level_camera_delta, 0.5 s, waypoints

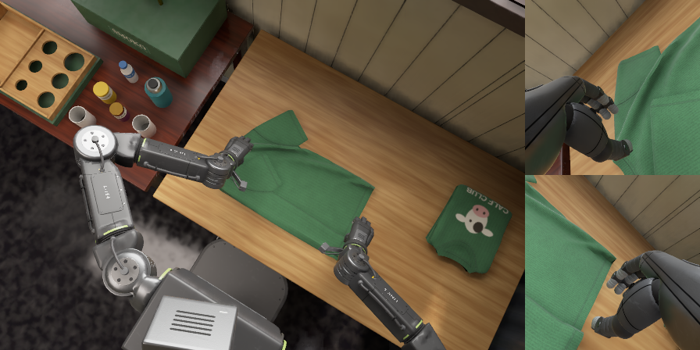R 270 1152 41, 2 100 4, 52 -5 85, 40, tips 13 14 104, 17 66 105, 3 67 105, -10 66 102, -23 68 92. L -54 1151 270, 2 100 4, -51 5 -86, 37, tips 13 -16 104, 17 -65 105, 3 -66 105, -11 -67 102, -23 -69 92. Base. Camera 1248, 0 98 18, 100 0 0

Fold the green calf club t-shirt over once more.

R532495559496500502497t499501500i500498500m500499500r500499500l500499500 L569494566497500502498t500500500i501500500m500501500r500502500l500503500 B500500500
